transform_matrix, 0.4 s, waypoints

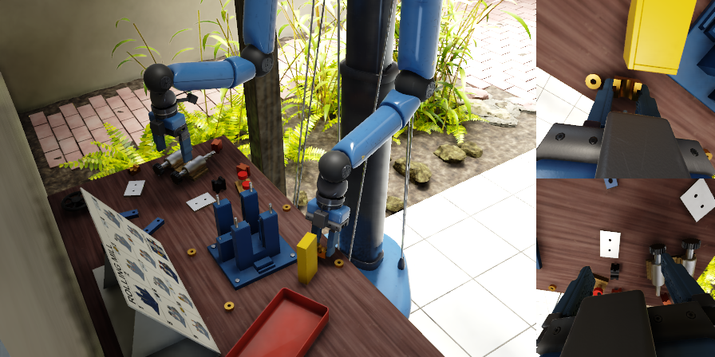R 440 -298 982, 0 0 -100, 0 -100 0, 94. L 411 172 839, 25 1 -97, 5 -100 0, 34. Base. Camera 1221 696 1778, -61 -52 -60, -60 79 -7
right matrix: 1.000 -0.001 0.000 0.440 -0.001 -1.000 0.001 -0.298 0.000 -0.001 -1.000 0.982; gripper: 0.094
left matrix: 0.967 0.045 0.253 0.411 0.044 -0.999 0.010 0.172 0.253 0.001 -0.968 0.839; gripper: 0.034
base: 0.000 0.000 0.000

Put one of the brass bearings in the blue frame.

right matrix: 1.000 -0.001 0.000 0.440 -0.001 -1.000 0.000 -0.298 0.000 0.000 -1.000 0.982
left matrix: 0.966 0.047 0.253 0.438 0.045 -0.999 0.013 0.255 0.253 -0.001 -0.967 0.841; gripper: 0.000
